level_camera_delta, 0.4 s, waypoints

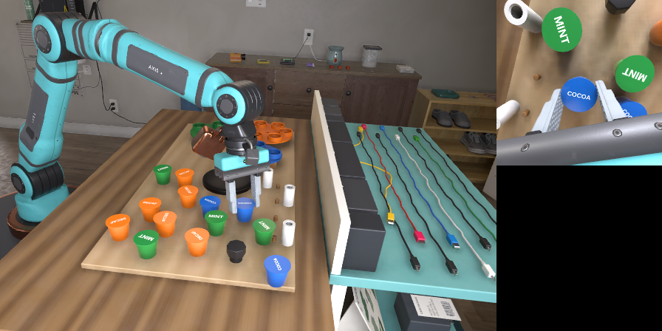R 9 436 671, 9 98 -15, -88 0 -48, 47. Camera 492, 2 45 89, 100 -4 0

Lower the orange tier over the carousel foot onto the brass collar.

R500506499500500501512
